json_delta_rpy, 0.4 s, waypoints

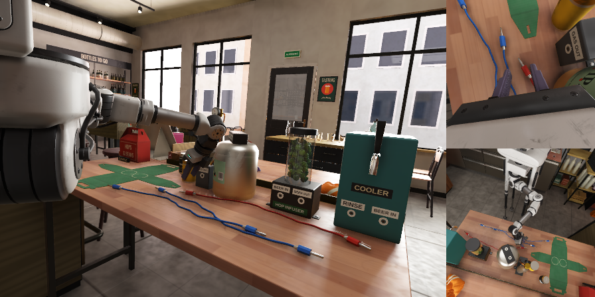R 761 361 88, 0 54 -84, 98 15 10, 40. Camera 202 -344 327, 71 69 -15, 70 -71 6

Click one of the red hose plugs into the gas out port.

{"arm": {"position": {"x": 5.3, "y": 5.4, "z": -3.0}, "rotation": {"roll": 0.3, "pitch": -0.4, "yaw": 0.4}}}
